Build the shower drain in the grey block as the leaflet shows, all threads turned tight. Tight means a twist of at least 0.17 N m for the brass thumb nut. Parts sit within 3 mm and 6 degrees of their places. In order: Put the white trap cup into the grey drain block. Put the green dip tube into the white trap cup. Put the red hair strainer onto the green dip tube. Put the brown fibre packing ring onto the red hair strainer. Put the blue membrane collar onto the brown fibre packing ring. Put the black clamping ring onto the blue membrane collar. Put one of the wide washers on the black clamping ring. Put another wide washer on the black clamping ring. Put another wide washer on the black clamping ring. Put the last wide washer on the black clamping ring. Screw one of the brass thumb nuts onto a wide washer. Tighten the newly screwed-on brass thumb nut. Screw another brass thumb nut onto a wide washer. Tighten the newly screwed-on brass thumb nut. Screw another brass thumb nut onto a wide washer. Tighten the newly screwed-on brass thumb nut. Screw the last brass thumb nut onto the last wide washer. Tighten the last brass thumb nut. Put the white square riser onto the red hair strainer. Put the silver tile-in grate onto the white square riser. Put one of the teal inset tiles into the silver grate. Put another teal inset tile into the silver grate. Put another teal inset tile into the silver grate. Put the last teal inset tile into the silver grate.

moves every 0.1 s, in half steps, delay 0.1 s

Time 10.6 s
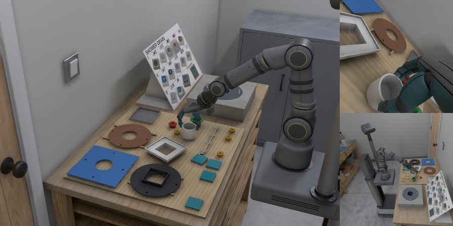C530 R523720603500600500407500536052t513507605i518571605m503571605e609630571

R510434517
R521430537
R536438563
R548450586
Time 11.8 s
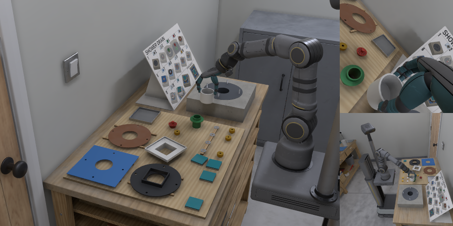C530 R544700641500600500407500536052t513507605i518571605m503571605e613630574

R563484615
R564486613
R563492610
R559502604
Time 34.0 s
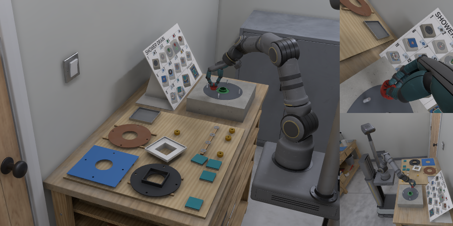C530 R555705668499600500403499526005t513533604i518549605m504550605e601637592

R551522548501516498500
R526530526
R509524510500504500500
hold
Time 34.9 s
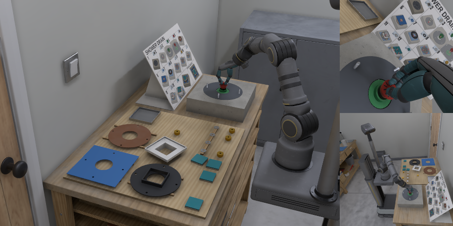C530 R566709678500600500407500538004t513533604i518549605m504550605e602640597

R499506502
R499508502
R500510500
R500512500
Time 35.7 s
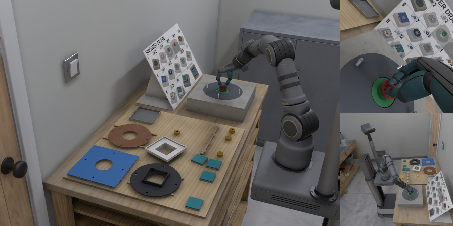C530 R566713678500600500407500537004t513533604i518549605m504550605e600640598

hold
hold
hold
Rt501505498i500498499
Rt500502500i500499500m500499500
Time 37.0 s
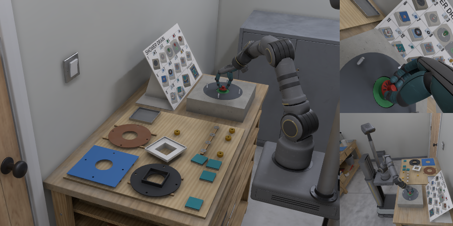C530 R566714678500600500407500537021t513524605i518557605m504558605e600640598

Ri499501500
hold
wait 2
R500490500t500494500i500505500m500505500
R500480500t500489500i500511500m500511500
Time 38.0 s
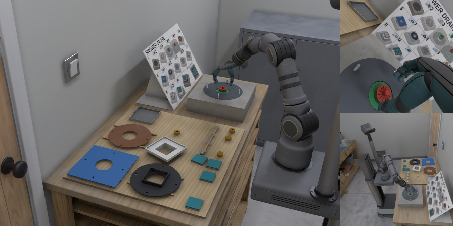C530 R564707677500600500407500537058t512504605i518575605m503575605e601639597

R416490427m500501500
R404506415499500497500
R397516407
R395520406
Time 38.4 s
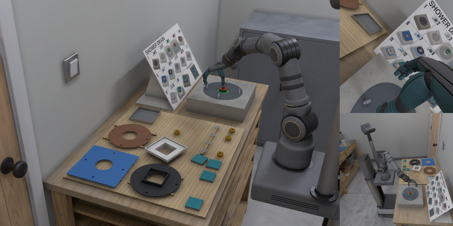C530 R551706664500600499407500538064t512501605i518577605m503578605e601636589

R395522406
R395522406499498497500
R397524407
R395522406
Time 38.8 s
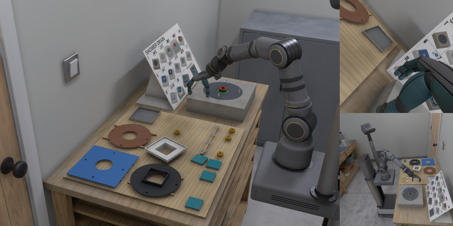C530 R533710648502600499407502537064t512501605i518577605m503578605e600634582

R397522407
R395522406498500499500
R395524406
R395522406499500497500
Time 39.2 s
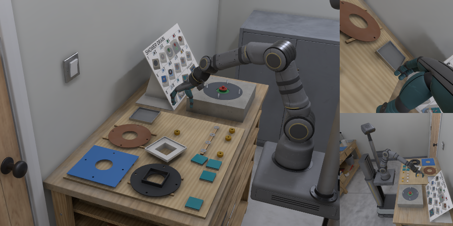C530 R515714631503600499407503537064t512501605i518577605m503578605e594635578

R397522407
R397522407
R397522407e434538456
R398524408498500499500
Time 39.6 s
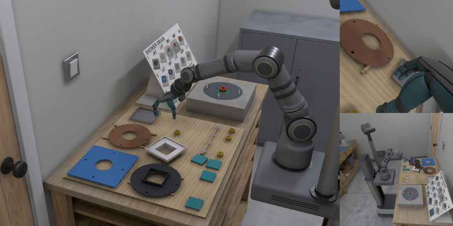C530 R497718615504600498407504537064t512501605i518577605m503578605e585639573

R403526412
R414528423
R437530444
R461528465
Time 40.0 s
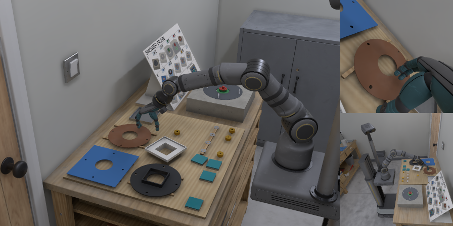C530 R482722601505600498407505537064t512501605i518577605m503578605e573647566

R483520484
hold
hold
hold
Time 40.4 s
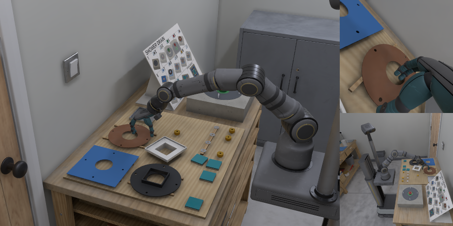C530 R477726597505600498407505537064t512501605i518577605m503578605e569651564

hold
hold
hold
R503498503
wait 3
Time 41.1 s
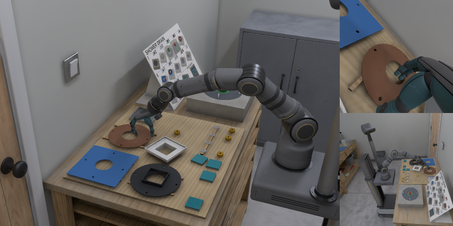C530 R478726597504600498407505537064t512501605i518577605m503578605e570651564

R501512503
R501522503
R501532503500502500500
R499530502
R500522500
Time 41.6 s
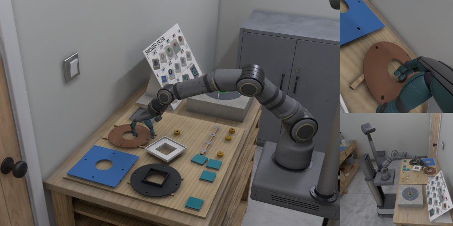C530 R478729597504600498407505537064t512501605i518577605m503578605e569652564

hold
hold
hold
Rt500504500i500494500m500495500
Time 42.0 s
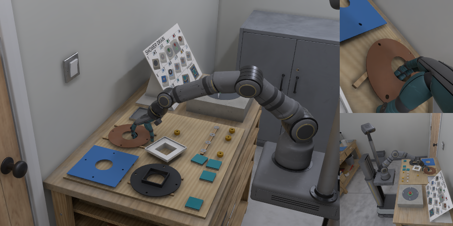C530 R478731597504600498408505538064t512501605i518577605m503578605e568653564

R501500503
Rt500504500i500494500m500495500
Rt500504500i500494500m500495500
Rt500504500i500495500m500495500
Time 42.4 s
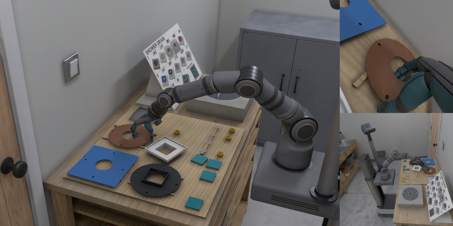C530 R478731597504600498407505538055t513505605i517571605m503573605e568653564

Rt500501500i500498500m500495500
Rm500499500
Rt500506500i500497500
Rt500507500i500496500
Rt500508500m500499500
Ri500495500m500498500
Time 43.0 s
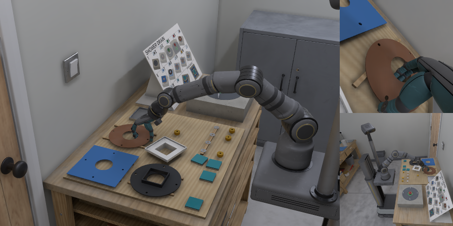C530 R478731597504600498407505538052t513506605i517569605m504571605e568653564

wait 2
R500496500
R500494500
R500488500
R499484502
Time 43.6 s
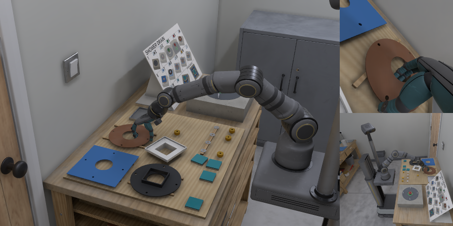C530 R478731597505600498408505538051t512506605i517568605m504571605e568653564

R499478502
R501478503
R502482501
hold
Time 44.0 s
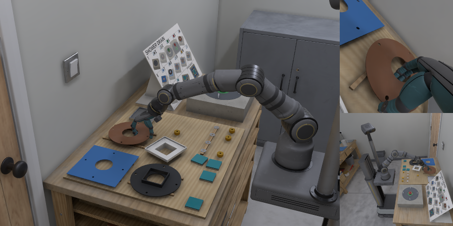C530 R478728597504600498408505538052t512506605i517569605m504571605e569652564

hold
hold
hold
R504488502
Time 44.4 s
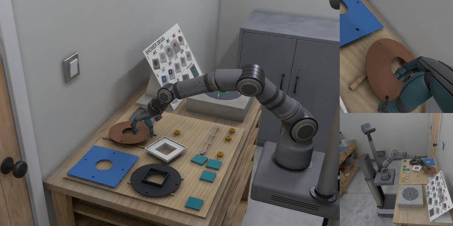C530 R478727597505600498408505538052t512506605i517569605m504571605e569651564

R510478502500502500500
R530470502500508500500
R553468503500514500500
R583468505500524500500
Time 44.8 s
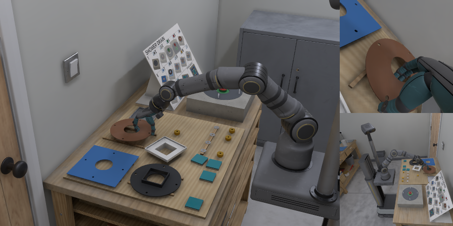C530 R480724597504600498409505540052t512506605i517569605m504571605e571649564

R604468506500532500500
R615472506501538498500
R614476508501542498500
R607478514501542498500
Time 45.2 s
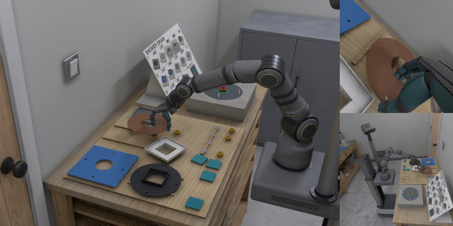C530 R498718598504600497417504556051t512506605i518568605m504571605e583640558

R602480522501542498500e567474470
R597480533501542498500e558480477
R592480544501544498500e550486480
R587480555501546498500e540490483
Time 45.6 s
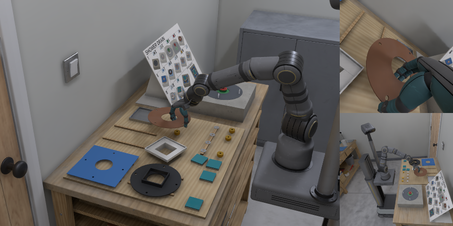C530 R515715602503600497434505575051t512506605i518568605m504571605e595635553

R584480563501548498500
R578482571501548498500
R573482578503548499500t502507500
R567482582503548499500
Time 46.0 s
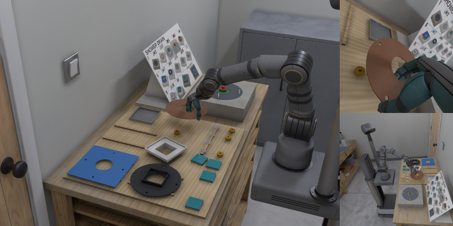C530 R529712613502600496457505590051t512506605i518568605m504571605e601634551

R564482584503548499500
R559484589501548498500
R555484594500546500500
R555486598500546500500t499507500
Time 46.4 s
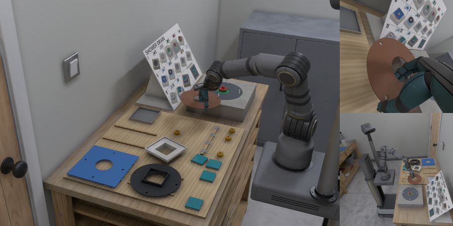C530 R540709628502600496485504599051t514506605i518568605m504571605e598635550

R556486603503546499500
R558484608503548499500
R559484611501548498500
R559488611500542500500
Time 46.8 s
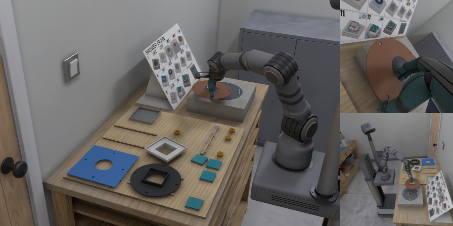C530 R549706646501600496513504599051t513506605i518568605m504571605e590637556

R556496603500536500500
R546506585502528501500
R536518563503522499500
R520526539501514498500
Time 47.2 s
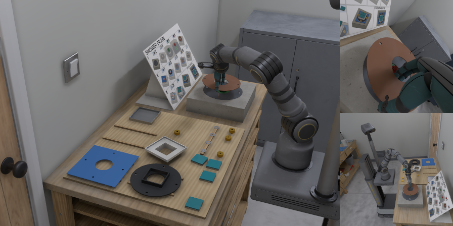C530 R558706662500600496534504594051t513506605i518568605m504571605e581641567

R511528520
R503520508
R502510501502502501500
R500502500
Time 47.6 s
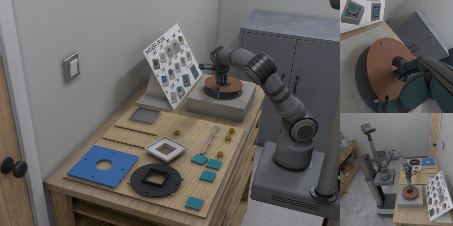C530 R560710666500600496538504592051t513506605i518568605m504571605e577644571

hold
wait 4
R498500499
hold
hold
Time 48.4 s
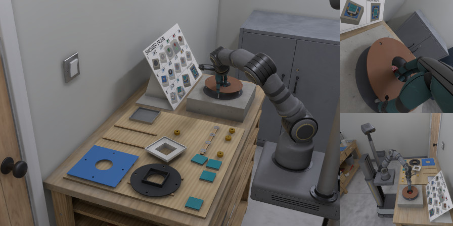C530 R560711666500600496538504592051t513506605i518568605m504571605e577644570

hold
R499506502497498497500
R499512502496498494500
R498512499
R498510499497498497500
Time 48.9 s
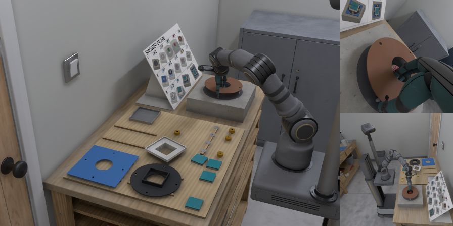C530 R560712666502600495538504593051t513506605i518568605m504571605e577645571

R500506500
R501506503
R499506502
R500506500
